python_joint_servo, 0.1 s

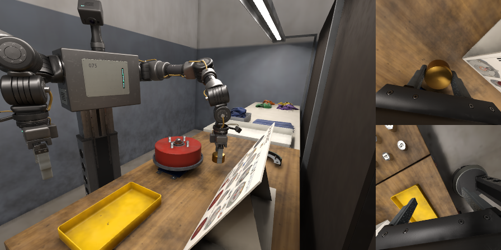R joints 121 44 -133 123 -61 7 72, 442 -331 173, 0 0 -100, -100 0 0, 110. L joints 94 21 -126 69 -59 16 3, 621 270 58, 0 0 -100, 67 -74 0, 57. Torso joints 802. Base. Camera 1038 -372 425, -67 69 -27, 72 70 2
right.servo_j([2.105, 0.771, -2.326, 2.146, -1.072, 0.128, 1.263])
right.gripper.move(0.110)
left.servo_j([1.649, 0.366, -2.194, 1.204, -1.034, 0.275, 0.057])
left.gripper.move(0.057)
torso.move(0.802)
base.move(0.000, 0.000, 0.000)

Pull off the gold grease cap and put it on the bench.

right.servo_j([2.109, 0.772, -2.325, 2.146, -1.074, 0.132, 1.263])
left.servo_j([1.582, 0.355, -2.184, 1.157, -1.007, 0.240, 0.039])
left.gripper.move(0.047)
torso.move(0.800)
